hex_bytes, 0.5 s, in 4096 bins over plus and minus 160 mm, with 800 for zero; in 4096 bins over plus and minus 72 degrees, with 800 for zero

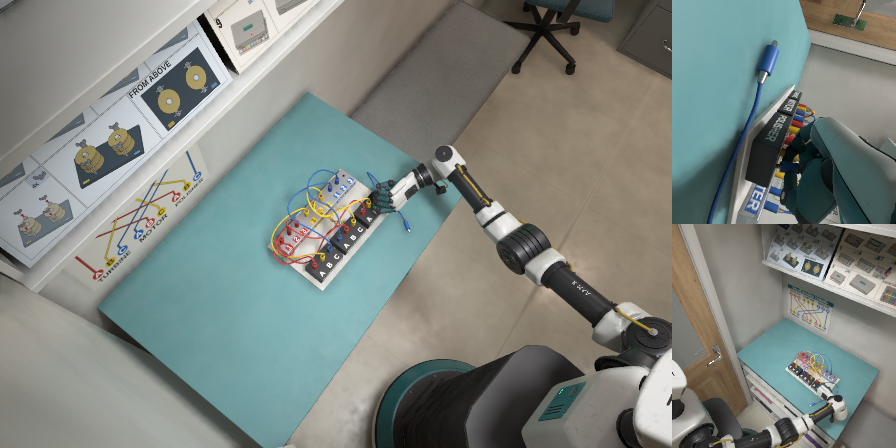R 162 1222 631, -86 44 25, -28 -2 -96, 0, tips 10 39 103, 19 58 107, 6 45 63, -11 43 56, -22 42 51. Base. Camera 1272, 5 91 41, 100 -5 0

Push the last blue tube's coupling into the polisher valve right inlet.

7957F97E0800800800FFF7EE7978547E58588568007FF7F38008008007F98087F3800800800
